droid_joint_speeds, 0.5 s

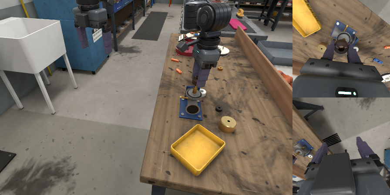R joints 21 -10 -40 84 21 -108 21, 460 49 249, 0 0 -100, 0 -100 0, 94. L joints -7 5 13 103 39 -100 71, 358 406 158, 0 0 -100, -85 -53 0, 41. Torso joints 699. Base. Camera 898 453 483, -70 -33 -63, -43 90 1

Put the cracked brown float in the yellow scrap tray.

[0.00, 0.00, 0.00, 0.00, 0.00, 0.00, 0.00, 0.00, 0.60, 0.05, 0.14, -0.71, -0.25, 0.15, -0.27, 0.61, 0.000, 0.000, 0.000, 0.000]
